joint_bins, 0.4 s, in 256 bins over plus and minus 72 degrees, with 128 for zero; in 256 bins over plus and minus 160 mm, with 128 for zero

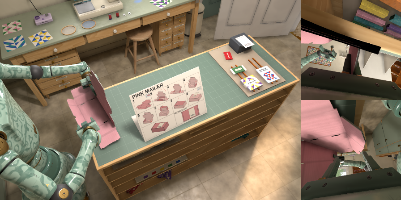R joints 48 48 -68 106 119 -51 124, 403 -66 83, -3 85 -53, -99 -9 -9, 70. L joints 40 25 -32 53 143 -91 111, 529 137 47, 5 -97 -23, 100 7 -6, 3. Torso joints 348. Base. Camera 466 -852 1220, 24 54 -81, 89 -45 -4

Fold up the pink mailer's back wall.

140 127 125 134 102 117 121 125 128 128 128 128 128 128 128 1 128 128 128 128
